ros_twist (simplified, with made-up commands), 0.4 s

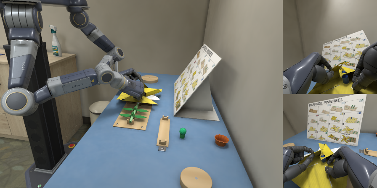R 464 -24 828, -5 67 -74, 100 8 1, 1, tips 15 35 125, 16 58 126, 7 43 74, -9 40 66, -22 39 59. L 471 54 854, 82 -4 -57, -52 -46 -72, 0, tips 16 -41 122, 17 -53 124, 6 -45 63, -10 -43 56, -22 -42 51. Base. Camera 617 -838 1182, -14 91 -39, 99 17 3

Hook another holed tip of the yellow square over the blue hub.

right_twist: {linear: {x: 0.000, y: 0.000, z: 0.000}, angular: {x: 0.00, y: 0.00, z: 0.00}}
right_gripper: {position: 0.000}
right_thumb: {thumb_x: 0.000, thumb_y: 0.000, thumb_z: 0.000}
right_index: {index_x: 0.000, index_y: 0.002, index_z: -0.002}
right_middle: {middle_x: 0.000, middle_y: 0.000, middle_z: 0.000}
right_ring: {ring_x: 0.000, ring_y: 0.000, ring_z: 0.000}
right_little: {little_x: 0.000, little_y: 0.000, little_z: 0.000}
left_twist: {linear: {x: -0.002, y: -0.004, z: -0.004}, angular: {x: 0.07, y: -0.07, z: -0.11}}
left_gripper: {position: 0.000}
left_thumb: {thumb_x: 0.000, thumb_y: -0.003, thumb_z: 0.001}
left_index: {index_x: 0.000, index_y: 0.004, index_z: 0.000}
left_middle: {middle_x: 0.000, middle_y: 0.000, middle_z: 0.000}
left_ring: {ring_x: 0.000, ring_y: 0.000, ring_z: 0.000}
left_little: {little_x: 0.000, little_y: 0.000, little_z: 0.000}
cmd_vel: {linear: {x: 0.000, y: 0.000}, angular: {z: 0.000}}
